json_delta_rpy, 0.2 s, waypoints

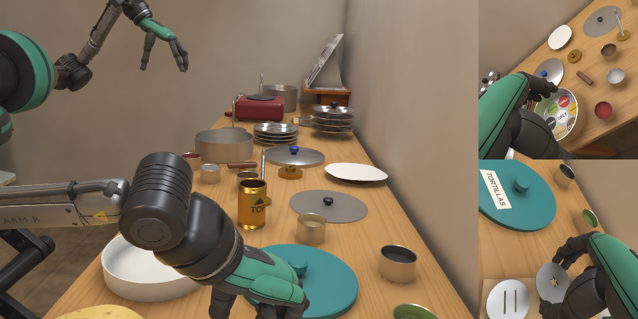R 693 -308 64, 1 0 -100, 81 58 0, 52, tips 15 13 124, 23 80 125, 6 80 125, -10 41 60, -22 40 54. L 358 426 296, 0 0 -100, -100 0 0, 96, tips 15 12 123, 21 -106 124, 4 -106 125, -13 -107 122, -28 -104 102. Base. Camera 712 -647 384, -11 94 -31, 99 12 2

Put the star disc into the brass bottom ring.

{"right": {"position": {"x": -37.4, "y": 86.6, "z": 12.4}, "rotation": {"roll": 0.1, "pitch": 0.1, "yaw": 0.0}, "grip": 0.40, "thumb": {"thumb_x": 0.0, "thumb_y": 5.2, "thumb_z": -0.4}, "index": {"index_x": 0.5, "index_y": -2.2, "index_z": -0.4}, "middle": {"middle_x": 0.0, "middle_y": -3.2, "middle_z": -0.5}, "ring": {"ring_x": -0.1, "ring_y": -0.8, "ring_z": 0.7}, "little": {"little_x": 0.3, "little_y": 0.0, "little_z": 0.7}}, "left": {"position": {"x": 0.0, "y": 0.4, "z": 0.0}}, "base": {"forward": -0.2, "left": -0.2, "turn_left": 0.0}}
